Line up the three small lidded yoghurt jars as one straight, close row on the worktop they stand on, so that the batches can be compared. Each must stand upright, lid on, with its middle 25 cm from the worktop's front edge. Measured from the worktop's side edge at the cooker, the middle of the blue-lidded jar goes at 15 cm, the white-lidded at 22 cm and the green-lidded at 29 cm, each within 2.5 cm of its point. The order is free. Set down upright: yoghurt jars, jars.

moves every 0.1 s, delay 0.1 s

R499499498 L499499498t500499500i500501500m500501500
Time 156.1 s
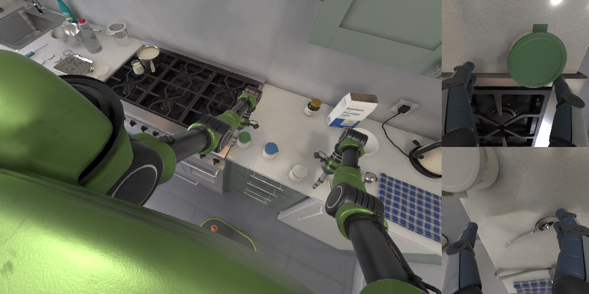C562 R620715325500600500552500586126t500425646i512574647m488574647e587629270 L525716382500600500448500414126t500575645i512426647m488426647e492629327

R499499499501500499500 L499499500502500498500t500491500i500509500m500509500
R500498501503500498500 L498500501505499496500t500488500i500512500m500512500
R501498502505500497500 L496499502510497492500t500489500i500511500m500511500
R502497503507500496500 L493497500513495489500t500489500i500511500m500511500
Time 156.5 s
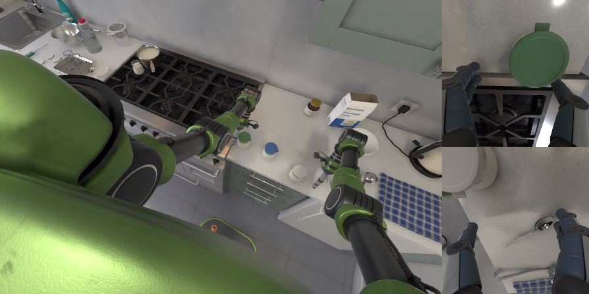C562 R620715325502600502552497586126t500425646i512574647m488574647e586631268 L525716382503600504449506414110t500564646i512438647m488438647e490633323

R502496502509500495500 L492493495515493487500t500496501i500503501m500503501
R502495502509500494500 L491488490515491485500t500486501i500511501m500511501
R502495501510500494500 L493485486513488485500t500499500i500501500m500501500
R501494500509500494500 L495484484510485485500t500488500i500509500m500509500
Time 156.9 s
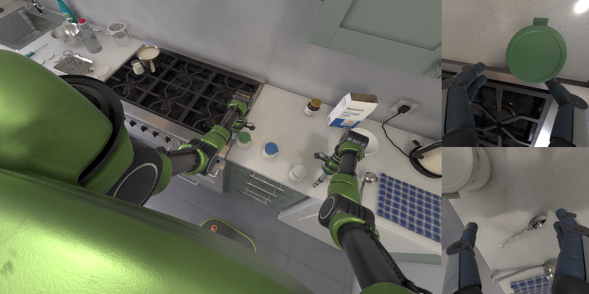C562 R622714327507599512551486585126t500425646i512574647m488574647e583637262 L523713381517596521460527412090t500553647i512446648m488446648e479646309

R501494499510500494500 L498483483506483485500t500503499i500499499m500499499
R500493498509500494500 L499484484502482486500t500493500i500505500m500505500
R500491496510500494500 L501484486499481486500t500506499i500497499m500497499
R499490495509500494500 L501484489497481487500
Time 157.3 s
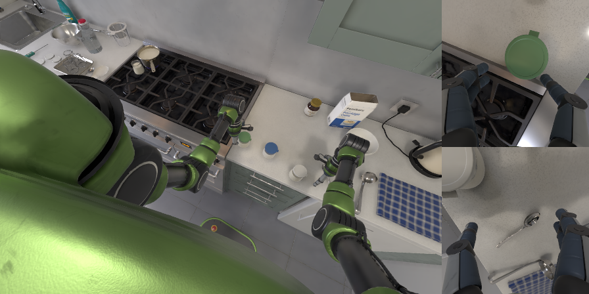C562 R622712327514597522550474583126t500425646i512574647m488574647e578643255 L523708377527591530483536408085t500551646i512449647m488449647e472651298

R499488493510500494500 L502483491495480488500
R499487491509500494500 L502483493493480488500i500498500m500498500
R499485489509500494500 L502481495493480488500
R498484488509500494500 L501481496493480488500
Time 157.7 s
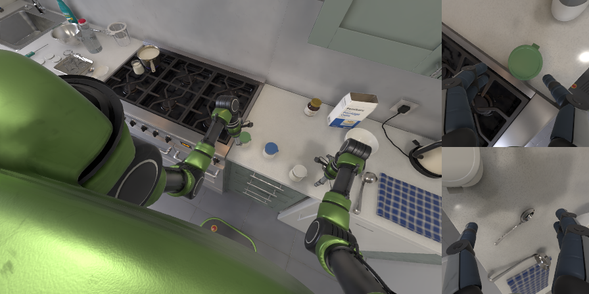C562 R622708325520593532548462579126t500425646i512574647m488574647e574648247 L524702374532589531509530405094t500556646i512445647m488445647e469653295

R498482486509500494500 L500480496494480488500
R498479484510499494500 L500479496495480488500
R499477483509499494500 L500479496497480487500
R500475481509500495500 L500480495499480487500
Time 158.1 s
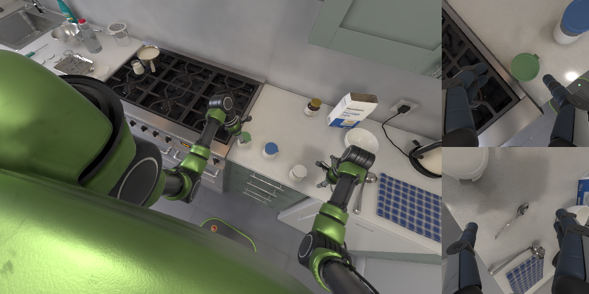C562 R622702321526587542544451575126t500425646i512574647m488574647e568652238 L525696373537587534534522408095t500556646i512445647m488445647e466654291

R501475480508500495500 L501481494501480487500
R502475480508500495500 L501483492502480488500
R503475480507500495500 L502485490503480488500
R504475479507500496500 L501487489504479488500
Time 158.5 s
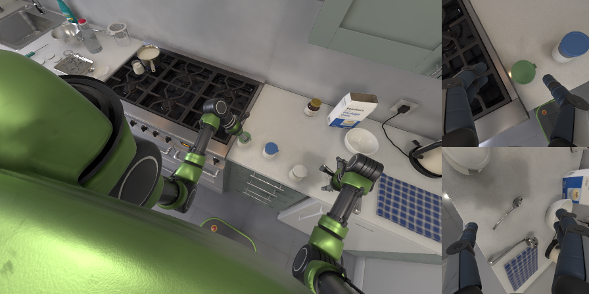C562 R622695316530582549542443571126t500425646i512574647m488574647e565654232 L525691372539582542553517417095t500556646i512445647m488445647e464655285

R504476478507500496500 L501488487505479488500
R505477477508500496500 L500489486505479488500
R505478476508500495500 L500490484506480488500
R505479475509500495500 L498490483506480488500
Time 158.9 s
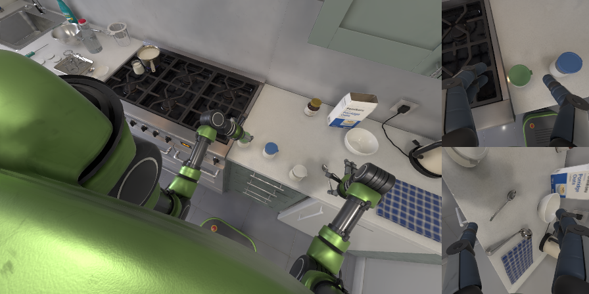C562 R624686308534576556538434565126t500425646i512574647m488574647e560656223 L526687368538573557575512435095t500556646i512445647m488445647e458656269

R504480474509500495500 L497490482506480488500
R504481474509500495500 L496490480506480488500
R504484476508501495500 L497489480505483489500
R503488481507501496500 L499489483504487491500
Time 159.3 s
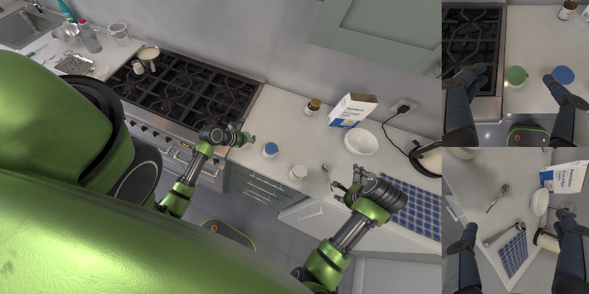C562 R626680300538568563535426558126t500425646i512574647m488574647e555656216 L525683363532565569589505454095t500556646i512445647m488445647e451655257

R502492487 L500491488502492493500
hold
L500498497
hold
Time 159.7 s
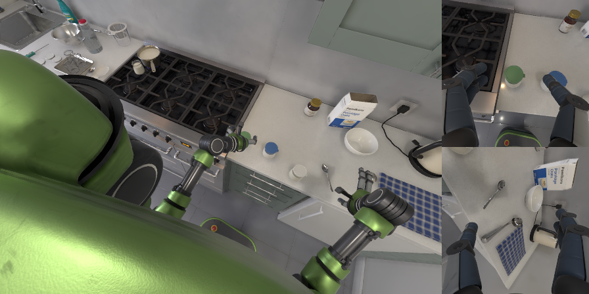C562 R627678298540564565534424555126t500425646i512574647m488574647e553656214 L525681360531562572592500460095t500556646i512445647m488445647e448654253

hold
hold
hold
hold
R499499498
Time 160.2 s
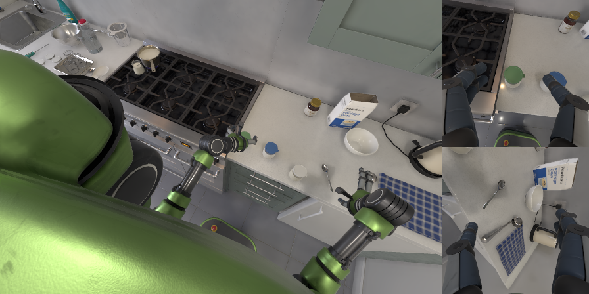C562 R627678297540564565534424555126t500425646i512574647m488574647e552656213 L525681360531562572592500460095t500556646i512445647m488445647e448654253

L499499499
hold
L499499498
hold
hold
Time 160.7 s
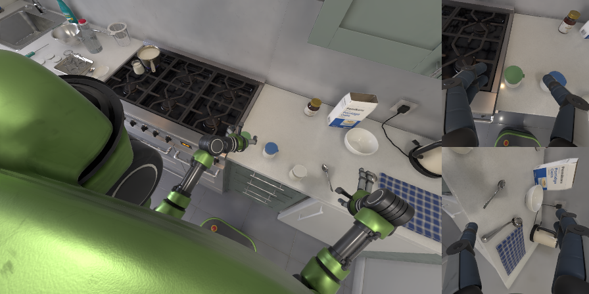C562 R627678297540565565534424555126t500425646i512574647m488574647e552656213 L525681360531562572592500460095t500556646i512445647m488445647e448654253

hold
R499500499 L499500499
R499505499e499505499 L499505499e500505500
R499513499e499513499 L499513499e500513500
R499522499e499521499 L499523499e500521500
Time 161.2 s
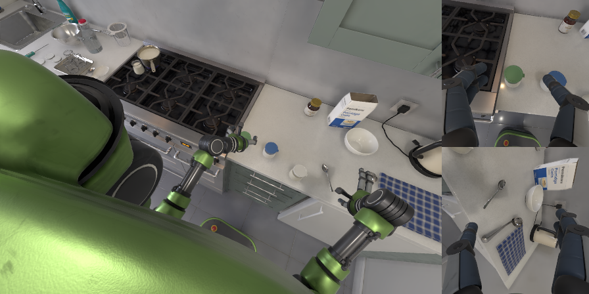C562 R627678297540564565534424555126t500425646i512574647m488574647e552656213 L525681360531562572592500460095t500556646i512445647m488445647e448654252

R499530499e498526499 L499530499e499526500
R499531499e499528499 L500531499e499528500
R499531499e499528499 L500531499e499528500
R499527499e499528500 L499527499e500528500
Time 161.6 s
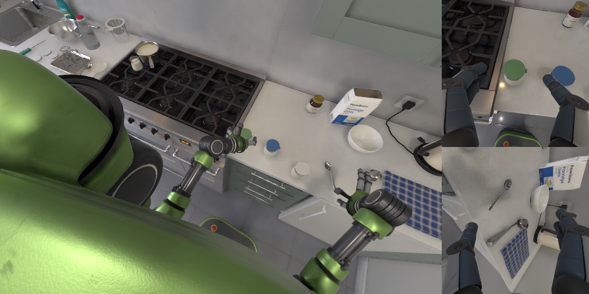C562 R627680297540565565534424555126t500425646i512574647m488574647e552656213 L525683360531562572592500460095t500556646i512445647m488445647e448654252

R499527499e500528500 L499527500e500528500
R499523499e501528501 L499523500e500528500
R499517499e501525501 L499517499e500525500
hold
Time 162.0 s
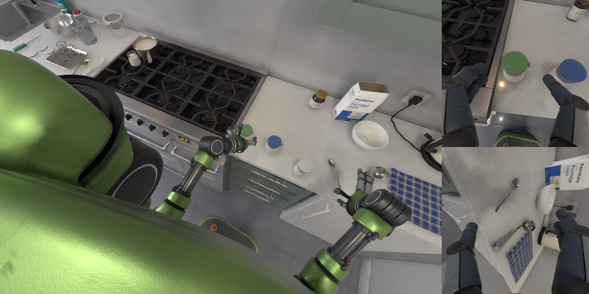C562 R627679297540564565534424555126t500425646i512574647m488574647e552656213 L525682360531562572592500460095t500556646i512445647m488445647e448654253

hold
hold
hold
hold
L502509506t500495500i500505500m500505500
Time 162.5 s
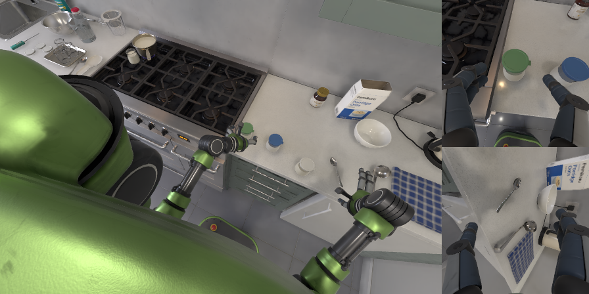C562 R627678297540564565534424555126t500425646i512574647m488574647e552656213 L525681360531562572592500460095t500556646i512445647m488445647e448654252

L505520513
L508532521501499500500
L510538526t500495500i500505500m500505500
L510536525t500495500i500505500m500505500
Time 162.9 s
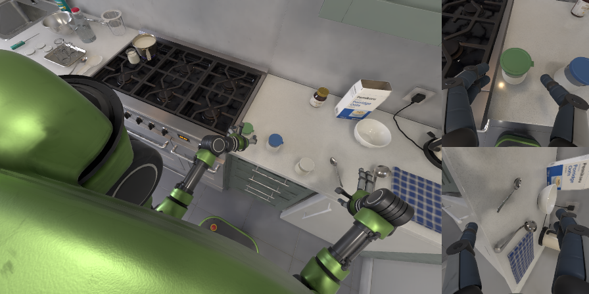C562 R627678297540565565534424555126t500425646i512574647m488574647e552656213 L527688364531561572592500461086t500552646i512449647m488449647e449655255

L508529521t500495500i500505500m500505500
L506519515t500495500i500505500m500505500
L504512510t500495500i500505500m500505500
L502506506t500495500i500505500m500505500
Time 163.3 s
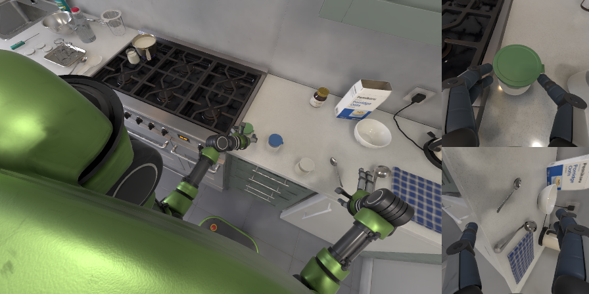C562 R627678297540565565534424555126t500425646i512574647m488574647e552656213 L530697371531561573592500461072t500545646i512456647m488456647e454656263

Lt500495500i500505500m500505500
Lt500495500i500505500m500505500
Lt500495500i500505500m500505500
Lt500495500i500505500m500505500
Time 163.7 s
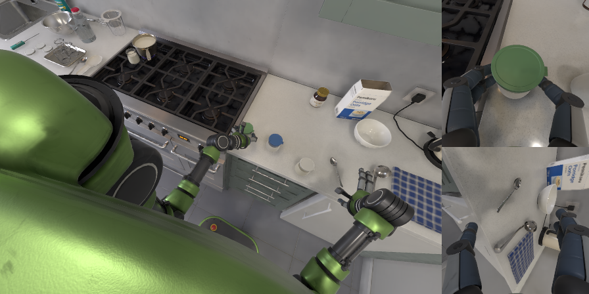C562 R627678297540565565534424555126t500425646i512574647m488574647e552656213 L530698373531561573592500461061t500539646i512462647m488462647e454656264

Lt500495500i500505500m500505500
Lt500499500i500505500m500501500
Li500501500
Lt500492499i500505499m500506499
Lt500485497i500510498m500511498
Lt500480495i500513497m500515497
L500499499t500482496i500513498
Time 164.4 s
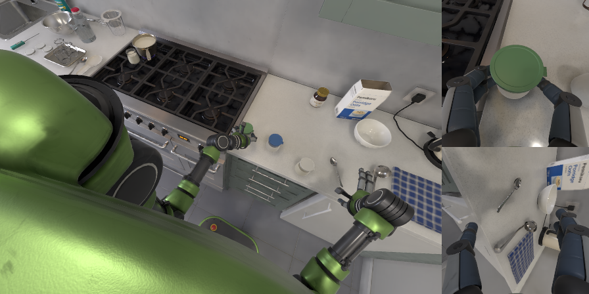C562 R627678297540565565534424555126t500425646i512574647m488574647e552656213 L530698372531561573592500461054t500536645i512465647m488464646e454656264

L501495499t500482496i500515497m500516497
L504488499
L510477500500501500500
L514469500
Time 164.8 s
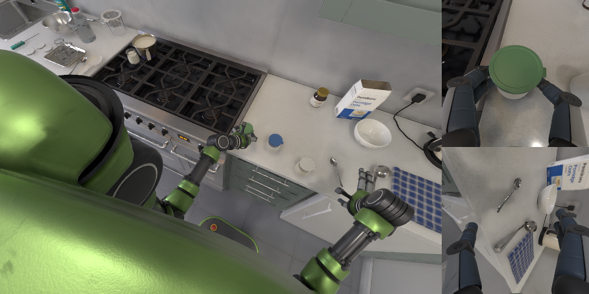C562 R627678297540565565534424555126t500425646i512574647m488574647e552656213 L531697372531561573592500461054t500535645i512465646m488464646e455656264

L512473500
hold
hold
hold
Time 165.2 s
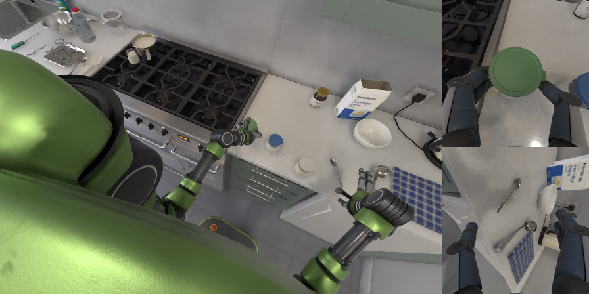C562 R627678297540565565534424555126t500425646i512574647m488574647e552656213 L534689373531561572592500460053t500535645i512466646m488464646e455656266

hold
hold
L508488500
L517477500500501500500
L533466501500502500500
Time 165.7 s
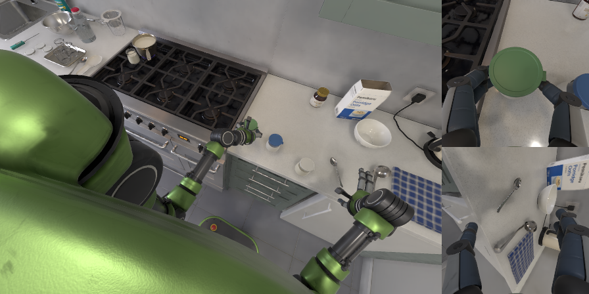C562 R627678297540565565534424555126t500425646i512574647m488574647e552656213 L536688373531561573592500460053t500535645i512466646m488464646e456656267

L545463501500504500500
L556465502500505500500
L562472503500506500500
L566481503500507499500
